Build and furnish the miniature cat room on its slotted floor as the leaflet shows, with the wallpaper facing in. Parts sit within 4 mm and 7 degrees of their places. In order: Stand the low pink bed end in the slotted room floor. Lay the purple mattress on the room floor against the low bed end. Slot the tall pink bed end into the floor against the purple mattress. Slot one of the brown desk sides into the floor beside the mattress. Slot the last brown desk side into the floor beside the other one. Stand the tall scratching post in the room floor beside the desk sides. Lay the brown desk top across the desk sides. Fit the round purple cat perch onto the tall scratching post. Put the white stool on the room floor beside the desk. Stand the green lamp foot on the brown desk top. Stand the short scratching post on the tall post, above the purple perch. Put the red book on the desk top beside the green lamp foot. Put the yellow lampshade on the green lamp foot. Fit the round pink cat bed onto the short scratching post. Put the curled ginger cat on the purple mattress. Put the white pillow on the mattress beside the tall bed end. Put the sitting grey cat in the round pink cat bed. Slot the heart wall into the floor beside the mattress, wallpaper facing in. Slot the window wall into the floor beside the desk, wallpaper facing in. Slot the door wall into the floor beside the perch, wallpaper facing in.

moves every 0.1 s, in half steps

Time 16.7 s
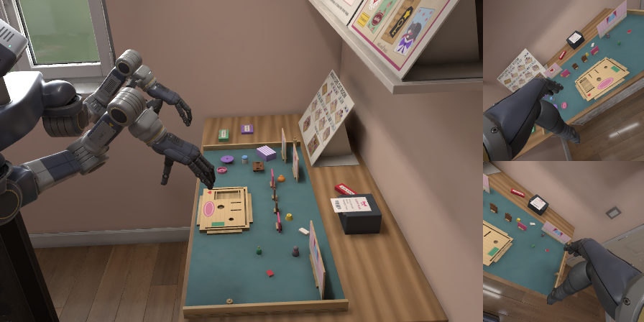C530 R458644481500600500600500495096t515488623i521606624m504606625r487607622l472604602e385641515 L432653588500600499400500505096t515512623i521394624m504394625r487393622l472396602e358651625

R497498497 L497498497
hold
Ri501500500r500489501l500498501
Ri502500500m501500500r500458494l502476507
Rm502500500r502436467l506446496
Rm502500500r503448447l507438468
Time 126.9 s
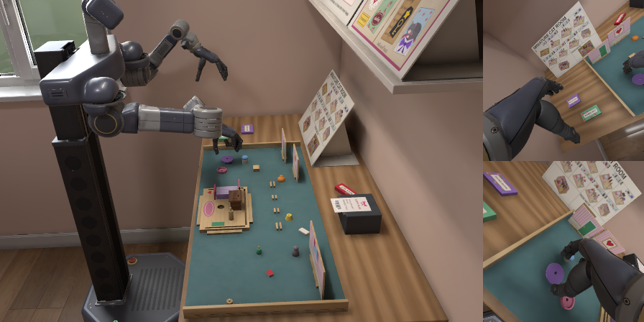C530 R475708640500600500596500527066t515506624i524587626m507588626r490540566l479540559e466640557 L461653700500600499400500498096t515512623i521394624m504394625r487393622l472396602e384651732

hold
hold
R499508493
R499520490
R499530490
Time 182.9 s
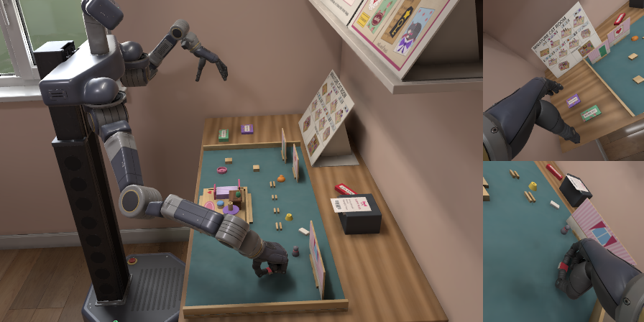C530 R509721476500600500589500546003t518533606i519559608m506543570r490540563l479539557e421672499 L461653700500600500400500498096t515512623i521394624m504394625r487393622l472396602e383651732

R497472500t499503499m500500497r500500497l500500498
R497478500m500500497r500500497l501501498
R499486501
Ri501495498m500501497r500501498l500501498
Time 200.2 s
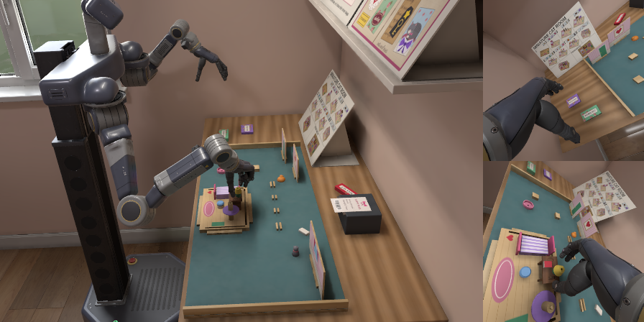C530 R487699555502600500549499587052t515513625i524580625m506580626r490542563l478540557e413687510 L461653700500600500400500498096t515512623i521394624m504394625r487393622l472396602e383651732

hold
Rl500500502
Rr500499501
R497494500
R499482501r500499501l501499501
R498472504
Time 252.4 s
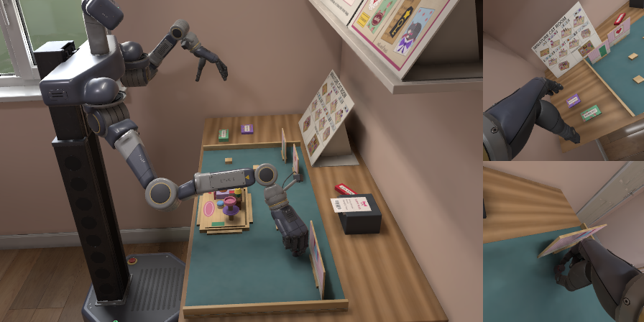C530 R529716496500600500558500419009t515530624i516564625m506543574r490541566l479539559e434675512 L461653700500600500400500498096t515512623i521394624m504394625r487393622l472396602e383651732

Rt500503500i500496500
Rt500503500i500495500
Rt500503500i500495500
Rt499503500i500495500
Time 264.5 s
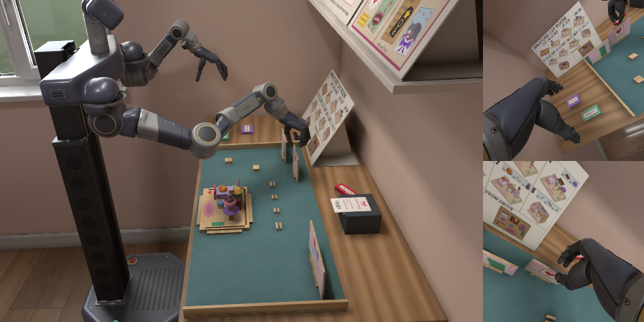C530 R542689611500600500600500498018t515531625i524564626m506563625r490540566l478539560e463654554 L461653700500600499400500498096t515512623i521394624m504394625r487393622l472396602e383651732

R499528496500494500500
R497532497
R499530499
R499522499
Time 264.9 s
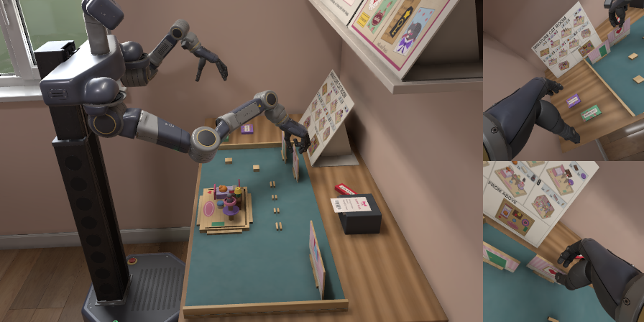C530 R542696611500600500600500501018t515531625i524564626m506563625r490540566l478539560e462657553 L461653700500600499400500498096t515512623i521394624m504394625r487393622l472396602e383651732

R497510497
hold
hold
Rt500505500i500495500m500497501
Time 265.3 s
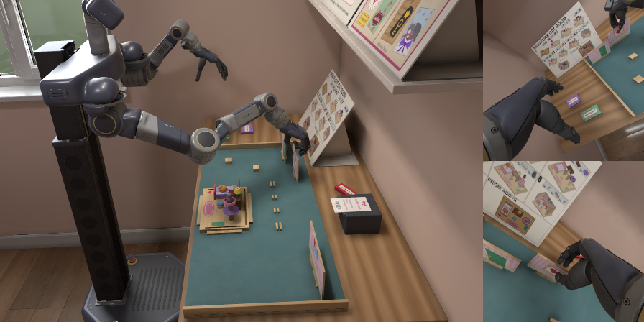C530 R542698611500600500600500500018t515531625i524564626m506563625r490540566l478539560e461658553 L461653700500600499400500498096t515512623i521394624m504394625r487393622l472396602e383651732

Rt500506500i500494500m500496501
Ri500494500m500495500
Rt500505500i500493500m500494500
Rt500505500i500494500m500494500
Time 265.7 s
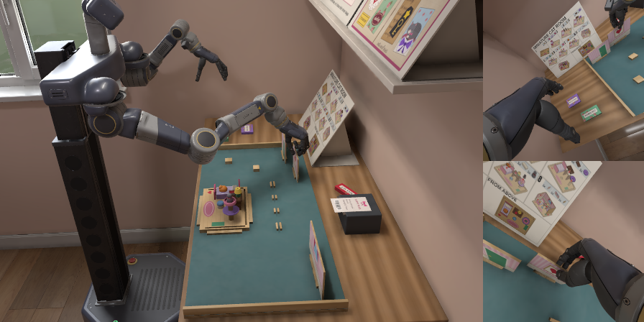C530 R542698611500600500600500500005t515537625i524556626m506557626r490540566l478539560e461658553 L461653700500600499400500498096t515512623i521394624m504394625r487393622l472396602e383651732

Rt500505500i500493500m500495500
Rt500501499i499497499
Rt501507497i499495498m500497498r500500499
Rt501514495i498493497m500495497r500500497l501500497
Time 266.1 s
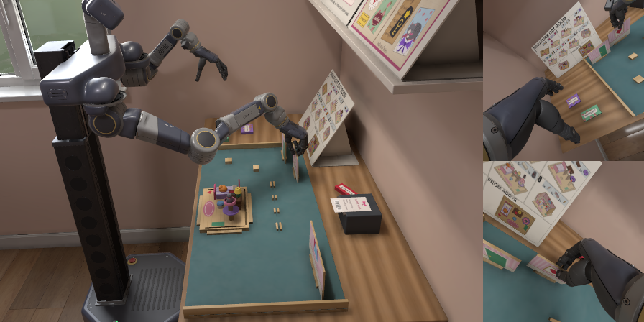C530 R542698611500600500600500500002t515537625i524553626m506554626r490540566l478539560e461658553 L461653700500600499400500498096t515512623i521394624m504394625r487393622l472396602e383651732

Rt502519493i498492496m499494496
R499496499r500500497
R499490499t502517494i498491497r500500497l501500497e504488499
R499482499m500493497
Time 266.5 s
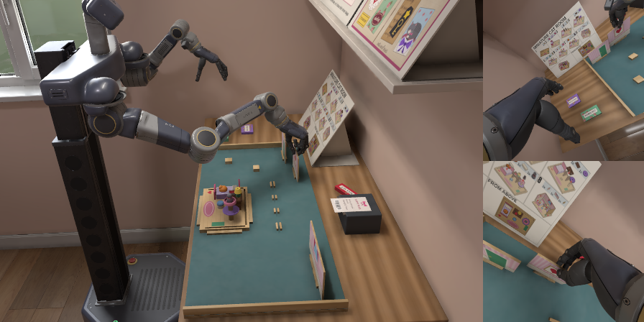C530 R542697611500600500600500500000t515539624i525554626m506554625r490540562l479539556e462657553 L461653700500600499400500498096t515512623i521394624m504394625r487393622l472396602e383651732

R497474497t502516494r500500497
R496470498i497490496r500500497l500500498
R497472497
R499476499
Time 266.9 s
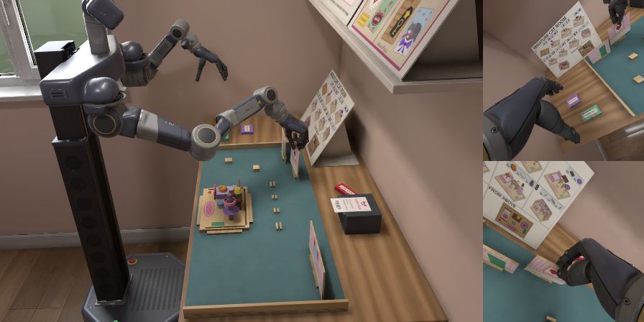C530 R542691611500600500600500500000t515539624i524553626m507555625r490540559l479539553e462655553 L461653700500600499400500498096t515512623i521394624m504394625r487393622l472396602e383651732

R499486499r500501498l500501498
hold
hold
R486498494497492500500i498491497r499501499l500501499
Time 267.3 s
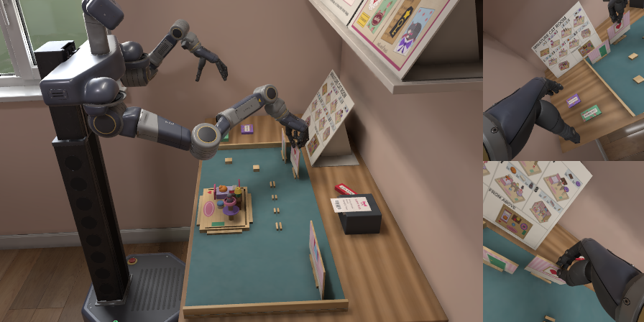C530 R542690611500600500600500501000t515539624i524553626m507555625r491541557l479540552e463654553 L461653700500600499400500498096t515512623i521394624m504394625r487393622l472396602e383651732

R472498491496484498500
R452500485496472498500
R435500482494462500500m499492496r500502499l500501500
R424500478492454500500e477526436
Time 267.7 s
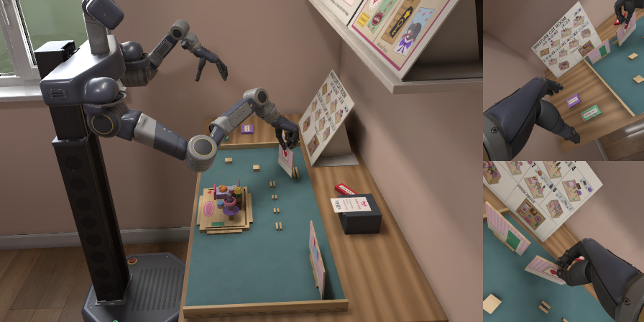C530 R531690608502600495597500524000t515539624i525553626m506555626r490542556l478542551e460660544 L461653700500600499400500498096t515512623i521394624m504394625r487393622l472396602e383651732

R420500477489450500500
R416500475489448503500
R414500477489448505500
R416500478489448505500
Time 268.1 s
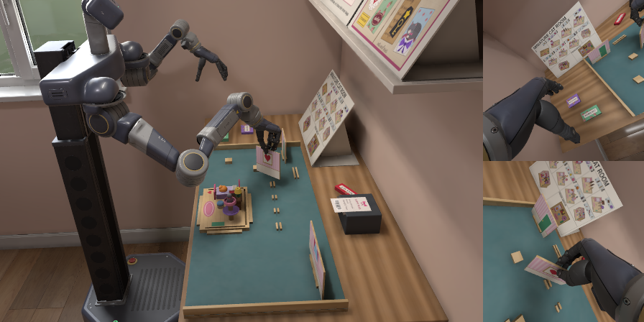C530 R513690603504599488581504559000t515539624i525553626m506555625r490543556l478542551e454665531 L461653700500600499400500498096t515512623i521394624m504394625r487393622l472396602e383651732

R417500477489448505500e477506456
R416500475487450507500e480500459
R414500477487450507500e482500464
R414502477487450510500t503516494i497491496
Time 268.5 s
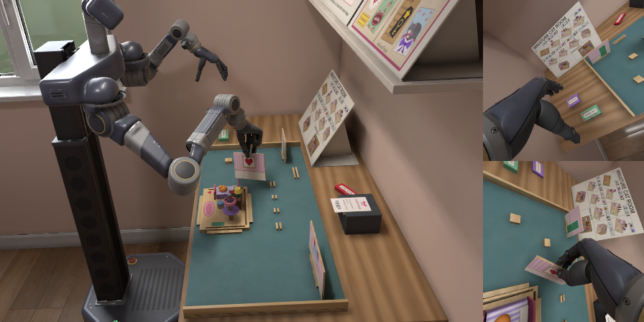C530 R495691598506598480553513584000t515539624i525553626m506555625r490543556l478542551e449666522 L461653700500600499400500498096t515512623i521394624m504394625r487393622l472396602e383651732

R417502477486450511500
R420500477487452510500
R424500478487454510500
R440500483490464510500
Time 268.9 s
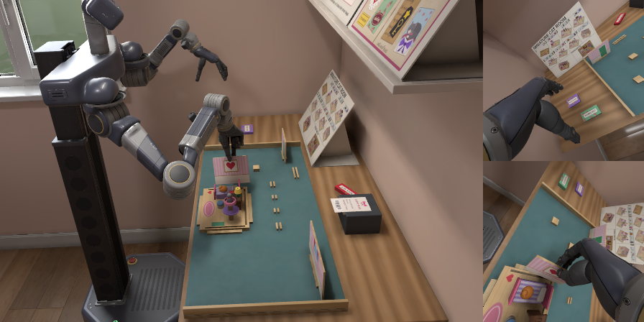C530 R479691593508596473521525595000t515539624i525553626m506555625r490543556l478542551e446666517 L461653700500600499400500498096t515512623i521394624m504394625r487393622l472396602e383651732

R458500488493476507500
R476500492496486504500
R487500495497492503500
hold
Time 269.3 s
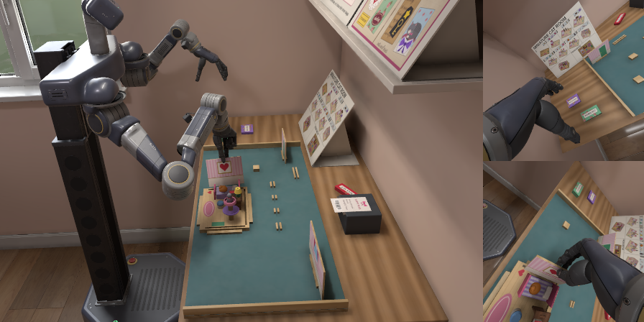C530 R474691592509595471511528595000t515539624i525553626m506555625r490543556l478542551e445666516 L461653700500600499400500498096t515512623i521394624m504394625r487393622l472396602e383651732

hold
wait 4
Rt504516494i497491496
hold
hold
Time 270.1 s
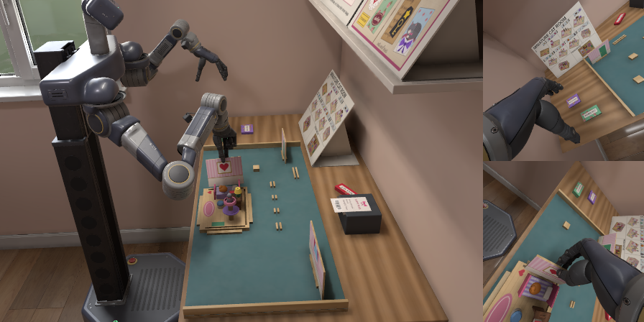C530 R474691592508595471511528595000t515539624i524553626m506555625r490543556l478542551e445666516 L461653700500600499400500498096t515512623i521394624m504394625r487393622l472396602e383651732

R496504498e499498496
R496510501500502500500e496500496
R497512500
R497512500
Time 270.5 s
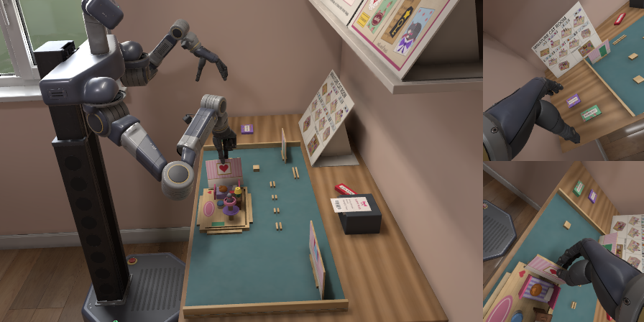C530 R474693592508595471511528595000t515539624i524553626m506555625r490543556l478542551e445666516 L461653700500600499400500498096t515512623i521394624m504394625r487393622l472396602e383651731

R499510499
R499506499
R497502500
R497500503
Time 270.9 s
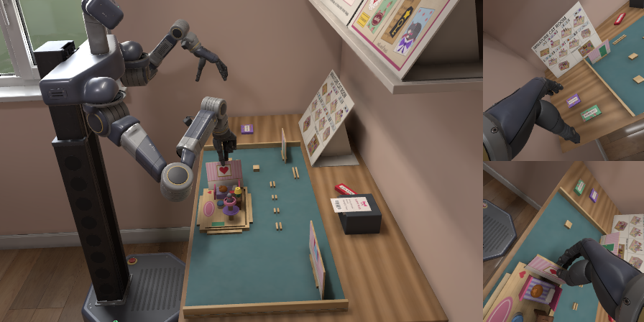C530 R474695592508595471511528595000t515539624i524553626m506555625r490543556l478542551e444667516 L461653700500600499400500498096t515512623i521394624m504394625r487393622l472396602e383651731

R499498501504500499500
R497498497510500499500
R496496484520498500500
R495494472528496501500
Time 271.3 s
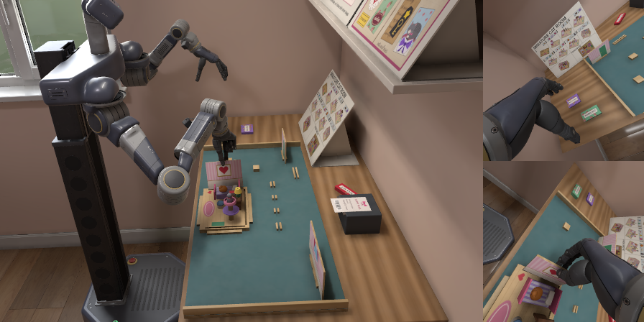C530 R474694592508597478511521597000t515539624i524553626m506555625r490543556l478542551e440670513 L461653700500600499400500498096t515512623i521394624m504394625r487393622l472396602e383651731

R495494466530498499500
R495496469528498501500
R493500476521498502500
R493502481516498502500
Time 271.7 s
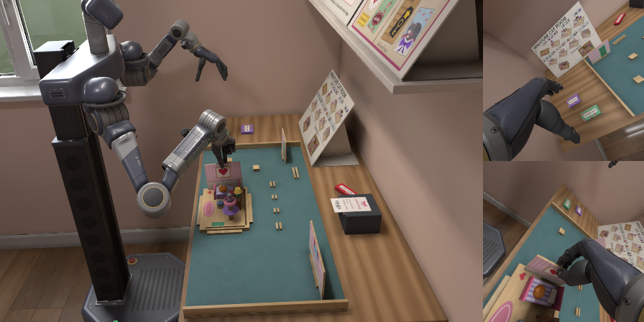C530 R473693586508600499509500600000t515539624i524553626m506555625r490543556l478542551e427678509 L461653700500600499400500498096t515512623i521394624m504394625r487393622l472396602e383651731

R497506489510498504500
R502510493506498506500
R503512494504498507500
R503514494503498509500
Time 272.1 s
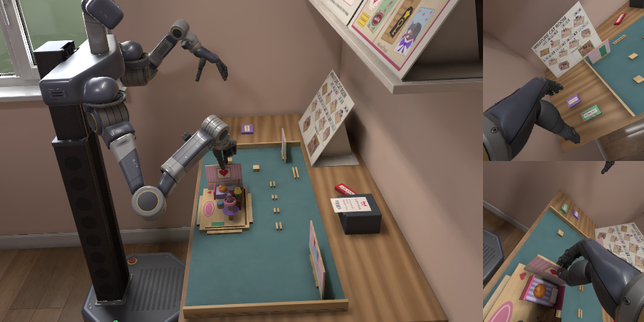C530 R474694585506600505508495600000t515539624i524553626m506555625r490543556l478542551e424680509 L461653700500600499400500498096t515512623i521394624m504394625r487393622l472396602e383651731

R503514494503500509500
R503514494504500507500
hold
hold
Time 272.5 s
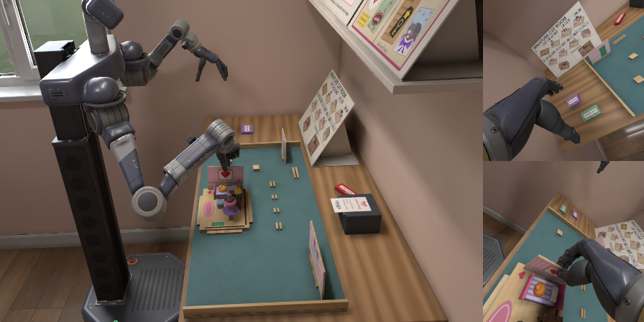C530 R476696584501600509509491599000t514539624i524553625m506555625r490543556l478542551e423681509 L461653700500600499400500498096t515512623i521394624m504394625r487393622l472396602e383651731

hold
R491498503494498500500
R490490507489498500500
R491488511484500498500
